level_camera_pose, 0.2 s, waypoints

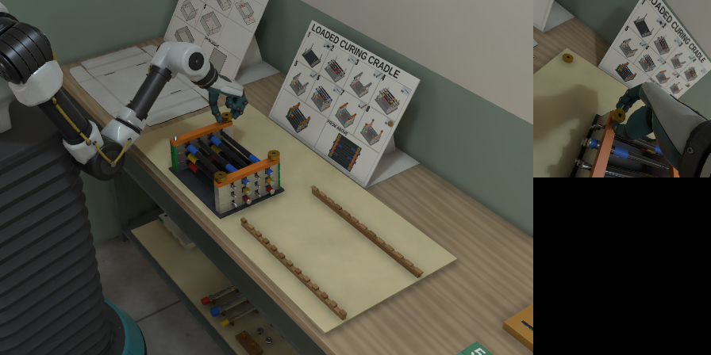R -108 1012 1653, 0 100 0, 87 0 50, 26, tips 15 26 125, 24 67 125, 7 66 124, -10 43 56, -22 41 51. Base. Camera 1138, 0 59 81, 100 0 0
R473753663500600500587500550026t500500500i500500500m500500500r500500500l500500500 B500500500

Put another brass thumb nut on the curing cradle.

R473753663500600500587500550033t500497500i500504500m500504500r500500499l501499501
